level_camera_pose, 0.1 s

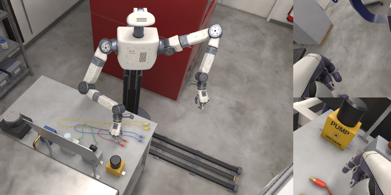R -46 1609 905, 16 99 -5, -32 0 -95, 48, tips 15 4 124, 15 90 125, 6 43 74, -10 40 66, -22 39 60. L 514 1449 1112, -8 100 -3, -36 0 93, 14, tips 18 -27 107, 17 -68 108, 7 -44 75, -10 -40 66, -22 -39 60. Base. Camera 1681, 7 78 62, 100 -9 0
R489902476516599495468500405048t500500500i500500500m500500500r500500500l500500500 L628862528492600497464500593014t500500500i500500500m500500500r500500500l500500500 B500500500

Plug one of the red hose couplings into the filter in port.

R489903474516599495468500405047r500500501 L629862528492600497464500593014i500499500r500500499
